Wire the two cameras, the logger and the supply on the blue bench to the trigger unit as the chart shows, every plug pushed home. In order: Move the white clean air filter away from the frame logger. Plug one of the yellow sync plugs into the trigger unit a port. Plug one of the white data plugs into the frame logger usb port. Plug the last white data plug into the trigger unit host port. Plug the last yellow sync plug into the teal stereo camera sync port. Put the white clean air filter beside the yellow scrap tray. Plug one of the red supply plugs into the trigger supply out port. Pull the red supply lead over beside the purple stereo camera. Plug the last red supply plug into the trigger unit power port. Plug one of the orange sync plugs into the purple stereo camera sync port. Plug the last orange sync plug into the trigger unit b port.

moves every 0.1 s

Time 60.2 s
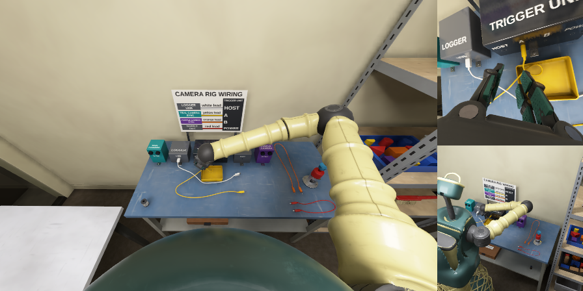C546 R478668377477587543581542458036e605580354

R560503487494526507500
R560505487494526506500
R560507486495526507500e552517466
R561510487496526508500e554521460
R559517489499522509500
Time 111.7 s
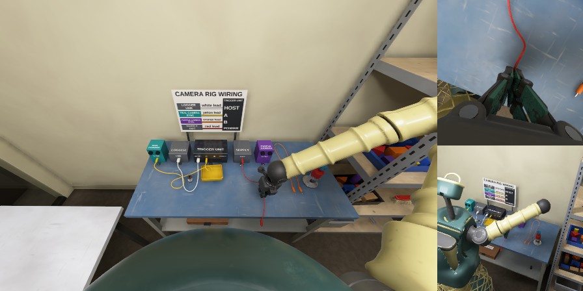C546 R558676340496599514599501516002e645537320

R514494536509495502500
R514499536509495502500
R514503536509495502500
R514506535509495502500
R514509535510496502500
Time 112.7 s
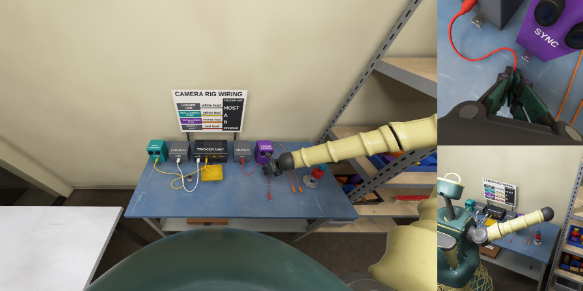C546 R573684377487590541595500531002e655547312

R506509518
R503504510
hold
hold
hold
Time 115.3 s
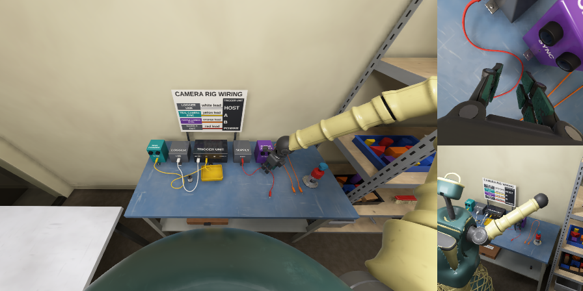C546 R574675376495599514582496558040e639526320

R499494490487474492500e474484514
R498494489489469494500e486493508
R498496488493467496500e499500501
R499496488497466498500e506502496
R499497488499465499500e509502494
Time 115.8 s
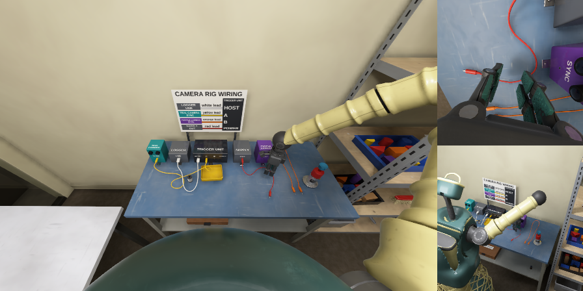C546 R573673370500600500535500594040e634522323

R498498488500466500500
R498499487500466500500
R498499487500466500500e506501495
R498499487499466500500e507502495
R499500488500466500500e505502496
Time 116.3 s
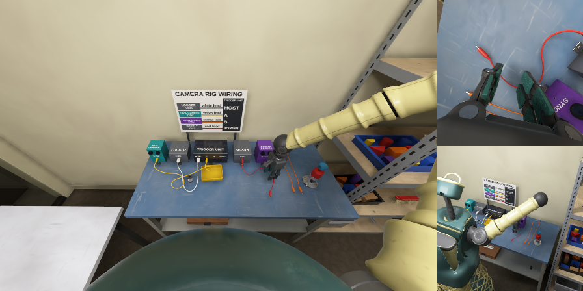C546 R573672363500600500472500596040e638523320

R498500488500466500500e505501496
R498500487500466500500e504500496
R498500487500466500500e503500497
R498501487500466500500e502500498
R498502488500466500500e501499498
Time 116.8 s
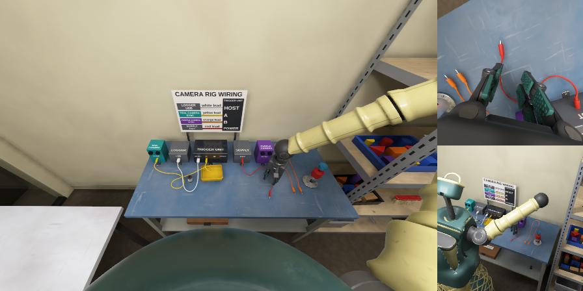C546 R572673356500600501419500559040e640523318

R498502488501466500500e501499498
R498503486501466500500e500498499
R499504485501467500500e497498501
R499510486500473499500e496502505
R499515489500482499500
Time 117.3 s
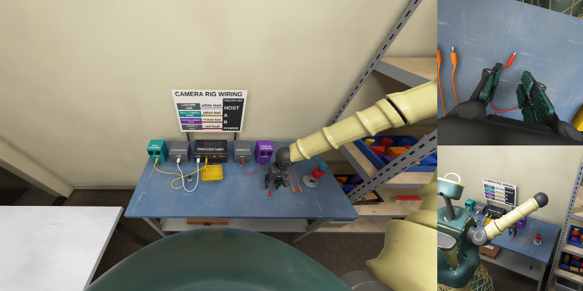C546 R572676349500600502400500506040e639523319

R499512493500491500500
R499504497
hold
R499499499
R499500500500501500486
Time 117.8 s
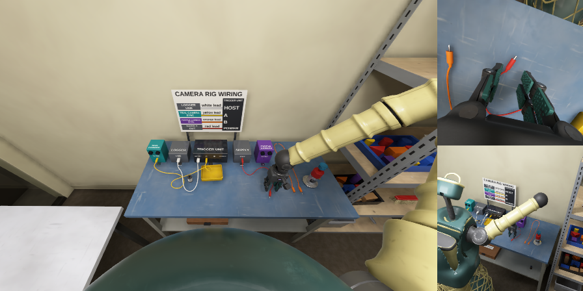C546 R571678348500600502400500501040e638524320

R501503500500505500500
R503507500500510500500
R503510499500512500500
R503510499500513499500
R503510499500513499500e506512501
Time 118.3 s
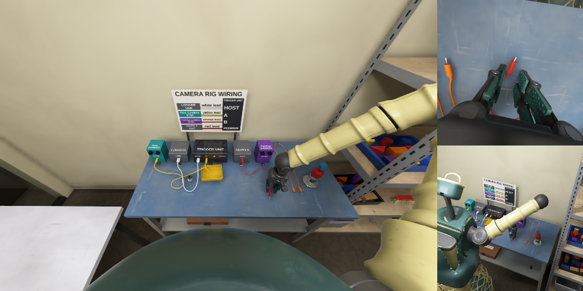C546 R573683347501600502402501521026e639528321

R503509500500512500500e507513500
R502512500500508500500e504513503
R501514500500503500500
R500513499
R500510499
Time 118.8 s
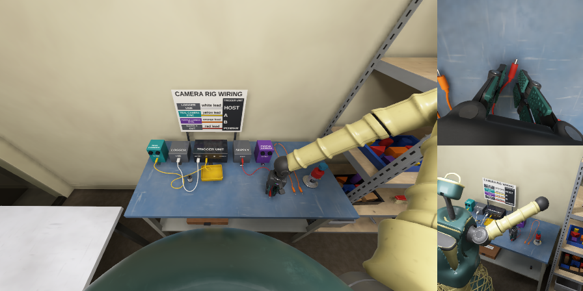C546 R574689347501600501405500530026e641535323

R500505499
R500502500
hold
hold
R500502500500500500490
R500502500500500500490
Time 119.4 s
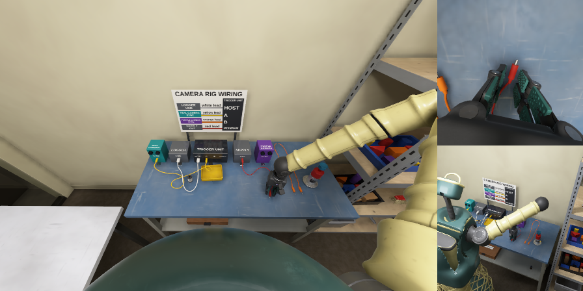C546 R574690347500600501405500530025e641535324

R500502500500500500490
R500501500501500499493
R500501500501500499493
R499501500500500500494
R499501500500500500494
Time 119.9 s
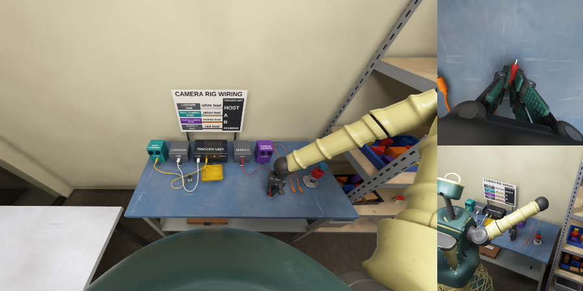C546 R574690347501600501405500530011e641535324

R500501500500500500495
R499495500
R498480500501501500500e504487490
R493466501504504500500e507480483
R482459503510513500500e510483482
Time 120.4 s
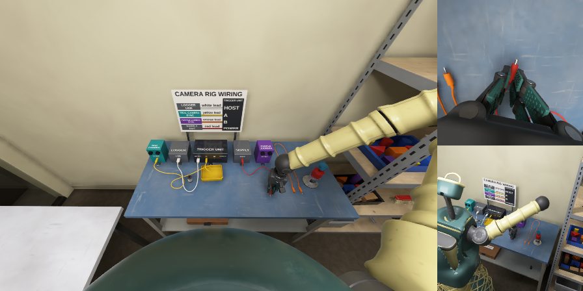C546 R572683347500600504405499533011e642531320

R474462505514523501500e511496486
R471472506514529503500e513510492
R471484505511531506500e510522500
R471491505508531509500e507526505
R470494505506532511500e504526508
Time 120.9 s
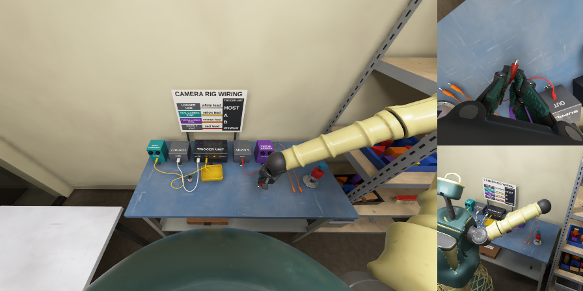C546 R558669350501597524434482573011e647536317

R469496504505532511500e499526512
R469497505503532512500e497526513
R469498506503532513500e497527513
R471499507504531513500
R471499508505531514500
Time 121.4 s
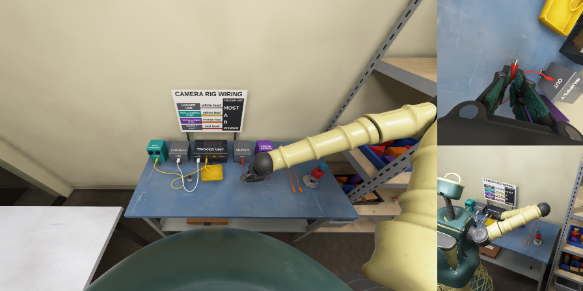C546 R542667353497595532493468594011e645549325

R471499510506531516500
R472500511506529517500e497533509
R474500512506529517500e496535509
R474501514503529517500e494532510
R475501516500529517500e491528510
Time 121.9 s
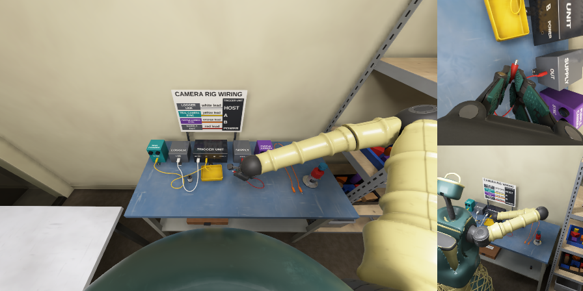C546 R527667360491590544554468578011e641566331

R476502519498529517500e491528509
R478503520495529516500e491524509
R481504521491529514500e487518511
R482505521487529510500e483513514
R484507520482527506500e478510516
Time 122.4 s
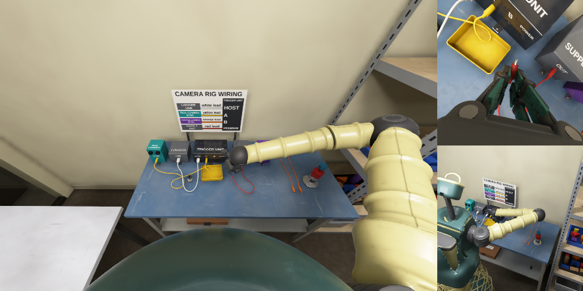C546 R516669371490592537593495538011e634576338

R485510521478525502500e473508519
R487514524476523499500e468508521
R488519523478519497500e467513520
R492521521485511497500
R496520515492505498500
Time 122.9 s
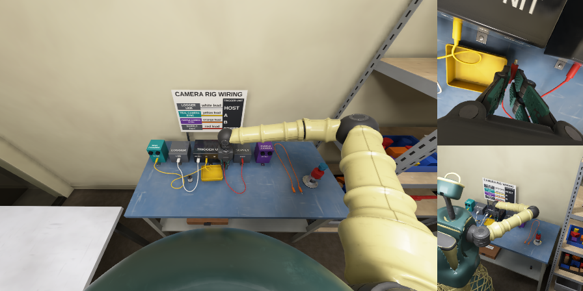C546 R509678383499600500600501501011e619583347

R499510507
hold
hold
hold
hold
hold
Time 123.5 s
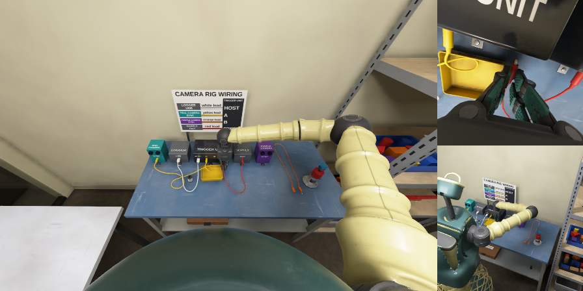C546 R509681385500600498600500499011e617584348

R501500500
hold
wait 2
R499499500
R497499502
R496500503
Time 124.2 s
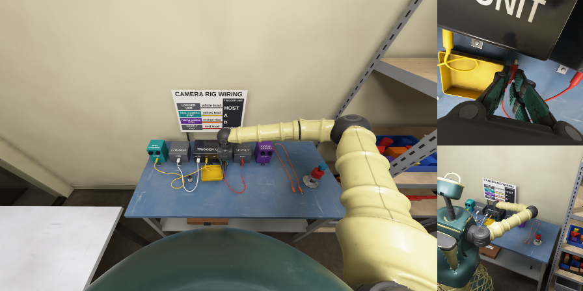C546 R509680385500600498600500499011e616584349

R495500504
R495500504
R497499504
R499499505
R500500506e497504501
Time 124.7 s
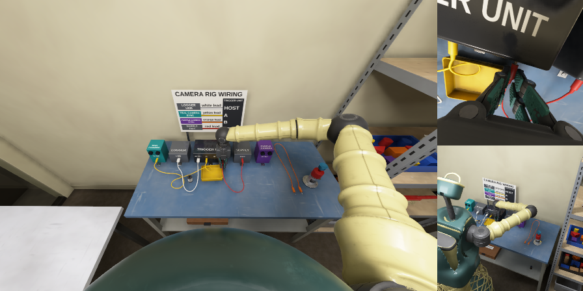C546 R507680388500600498600500500011e614584350

R500500506
R500500505
R500500506
R500501507
R500501508
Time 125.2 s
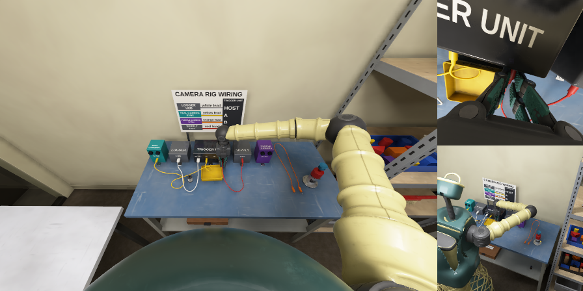C546 R507680390500600498600500500011e614585351

R500501509
R500501509
hold
R500501501500500500500
hold
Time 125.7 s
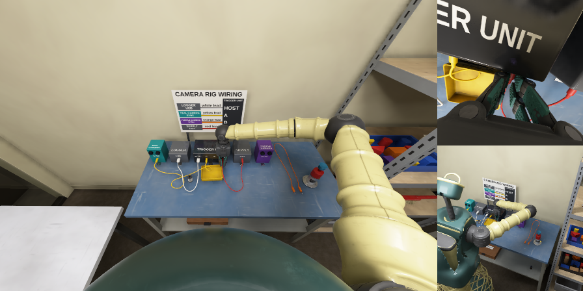C546 R507680391500600497600500500011e613584351

hold
hold
hold
hold
R500500499501500500500
R500500498
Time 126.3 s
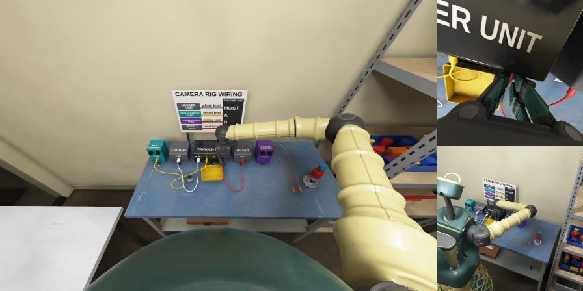C546 R507680391500600498600500500011e613584350

hold
R500500498
hold
hold
R500500500500500500500
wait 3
R500500499500500500529
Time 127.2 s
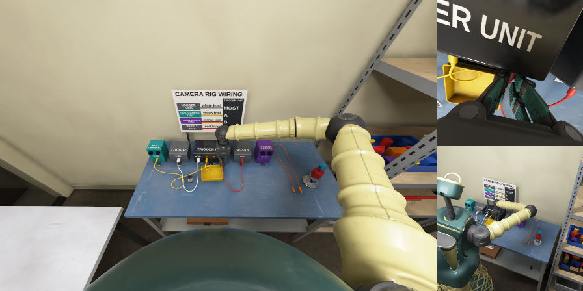C546 R507680391500600499600500500011e613584350

hold
hold
R500499500
hold
hold
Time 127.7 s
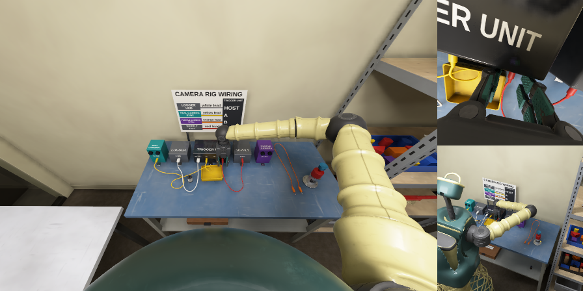C546 R507680391500600499600500500040e613584350

R502496497
R508487488
R517480481503497500500e524487488
R530480480511490502500e540487477
R538484482517483502500e552488468
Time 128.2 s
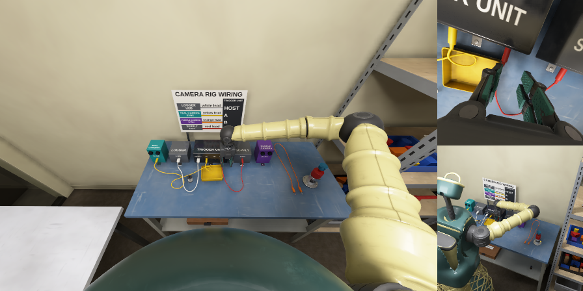C546 R515674384499600506600501506040e625579344

R537490486518477500500
R532495489516474497500
R527495492514472494500
R526497492510471491500e523489480
R528496492505471489500e519486482
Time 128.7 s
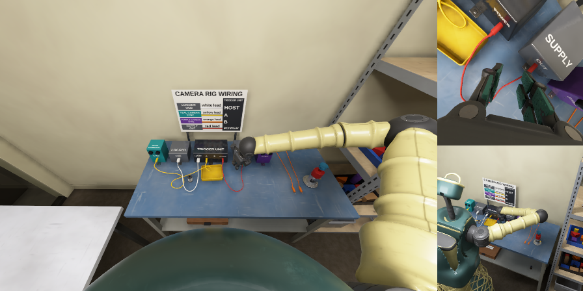C546 R532670378495594533585487552040e644572330

R529497492502470488500e516484483
R528498492501470487500e517483483
R528498491501470487500e515483483
R528498491500470487500e514484483
R528498491500471487500e514487482
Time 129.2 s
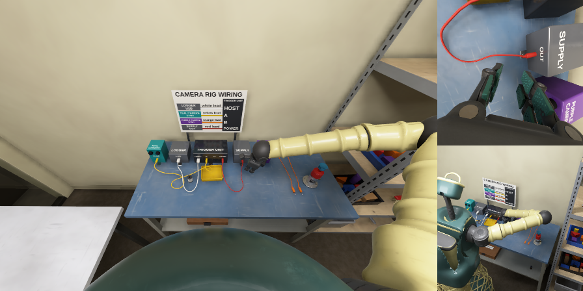C546 R548669374498594533538470587040e653564320

R528499492500471487500
R528499492499471487500
R528499492499470487500
R527500491499470487500e513489481
R528500491499470487500e513491480
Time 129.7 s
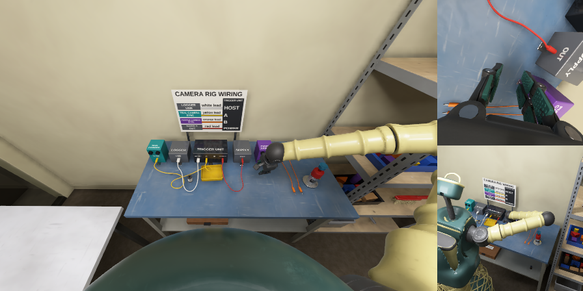C546 R563668369502594533478468592040e660556310

R529501491498470487500e511490481
R528501492498470487500e511489481
R527502492498471487500
R528502491498471487500
R528502491497470488500e510489480
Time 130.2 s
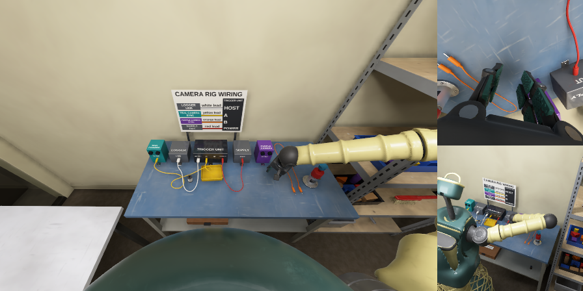C546 R579670364506594532426482565040e666551299

R528502492494470489500e509490481
R528502492491471490500
R527503491488472493500
R528505490484473496500
R531507489482476500500e491471500
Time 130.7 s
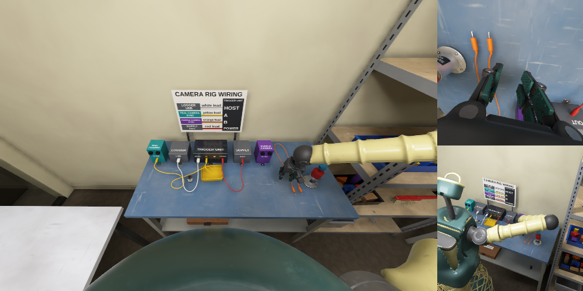C546 R595672359505598518402502518040e669544290

R533509489482481502500e484467509
R528513492487488502500e489481509
R519516494493494501500e497500505
R511512495
hold
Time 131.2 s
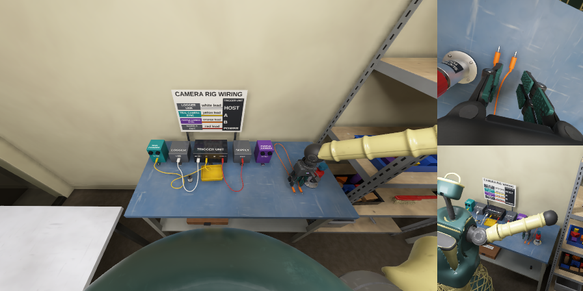C546 R607678355500600499400500497040e665537292

hold
R498499500
hold
R500500500
R500507501500500500488
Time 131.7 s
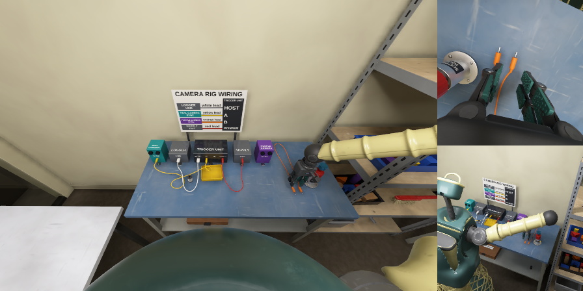C546 R607678355500600499400500497040e665537292

R499519501
R498524501
R499521501e496511513
R499515500e499510507
R500511499
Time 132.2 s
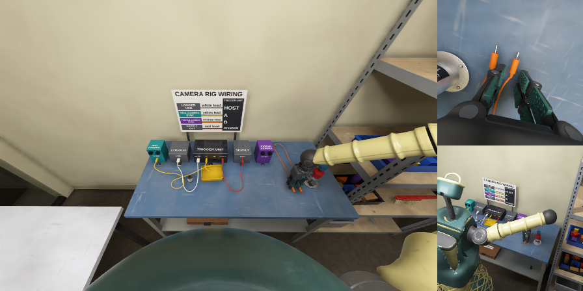C546 R607689355501600499400500497028e663541299

R500506500
R499502500
hold
hold
R500502500499499500490
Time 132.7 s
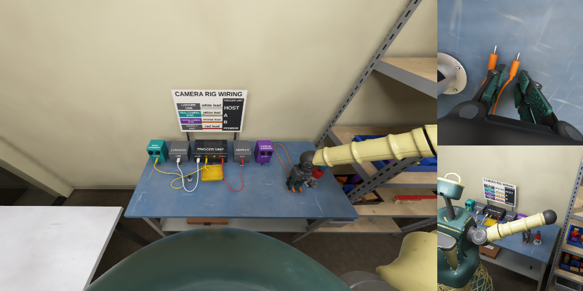C546 R607690356500600499400500497028e663542300

R500502500499499500490
R500502500499500500490
R500502500500501500482
hold
R500501500
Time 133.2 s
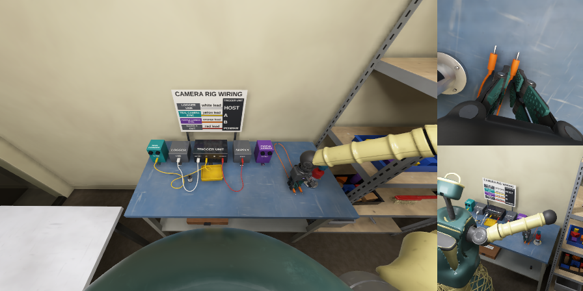C546 R607690356500600499400500497011e663542300

R500498500
R499486500
R498472501502501499500e505485484
R497470501510507496500e508487479
R495475501518513493500e512495476
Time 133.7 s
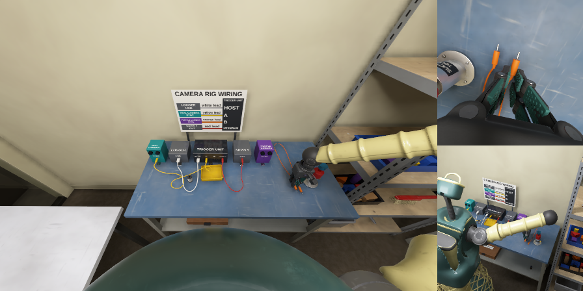C546 R607681356503600505400503501011e665538293

R493480502522518494500e518510472
R493484502523521497500e522526470
R492485503522524501500e522534471
R490486503520527505500
R488488502515528509500
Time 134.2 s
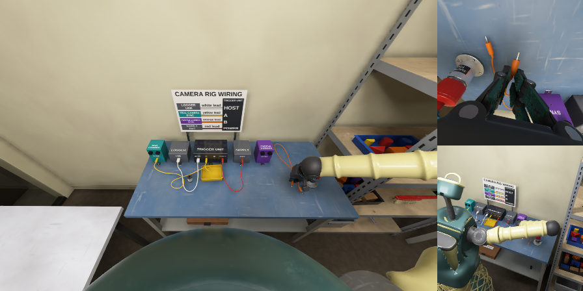C546 R603672357515591539409497542011e674549280

R486490502510529512500
R484493502507529514500
R483495502506529515500
R483497502505528516500
R483498503505528516500e501511505
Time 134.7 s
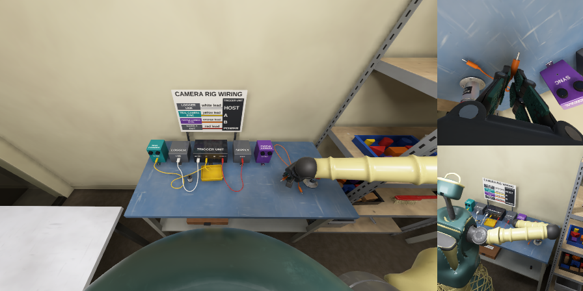C546 R595668358514589543449469580011e676556280

R484498504505528516500e498513507
R484499504505528516500
R484499505504528516500
R484499507504528516500
R485499509504528516500
